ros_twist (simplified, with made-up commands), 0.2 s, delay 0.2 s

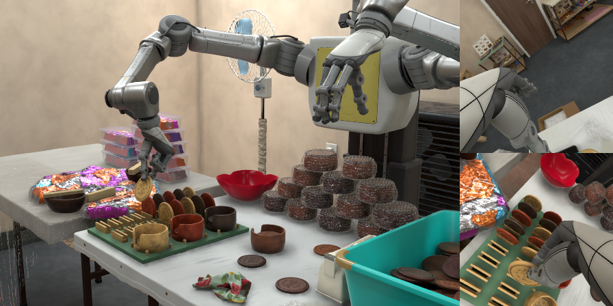R 627 -312 167, 39 -4 -92, -92 7 -39, 0, tips 17 42 134, 17 60 136, 7 48 69, -11 45 61. L 698 363 425, 0 0 -100, -100 0 0, 104, tips 9 10 133, 25 -112 135, 6 -113 135, -11 -113 131. Base. Camera 1541 911 560, -70 -69 -21, -70 71 0

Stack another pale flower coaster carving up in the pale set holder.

right_twist: {linear: {x: 0.095, y: 0.209, z: -0.036}, angular: {x: -0.04, y: -0.60, z: -0.01}}
right_gripper: {position: 0.000}
right_thumb: {thumb_x: 0.000, thumb_y: 0.000, thumb_z: 0.000}
right_index: {index_x: 0.000, index_y: 0.000, index_z: 0.000}
right_middle: {middle_x: 0.000, middle_y: 0.000, middle_z: 0.000}
right_ring: {ring_x: 0.000, ring_y: 0.000, ring_z: 0.000}
left_twist: {linear: {x: -0.002, y: 0.000, z: 0.001}, angular: {x: 0.00, y: 0.00, z: 0.00}}
left_gripper: {position: 0.104}
left_thumb: {thumb_x: 0.000, thumb_y: 0.000, thumb_z: 0.000}
left_index: {index_x: 0.000, index_y: 0.000, index_z: 0.000}
left_middle: {middle_x: 0.000, middle_y: 0.000, middle_z: 0.000}
left_ring: {ring_x: 0.000, ring_y: 0.000, ring_z: 0.000}
cmd_vel: {linear: {x: 0.000, y: 0.000}, angular: {z: 0.00}}
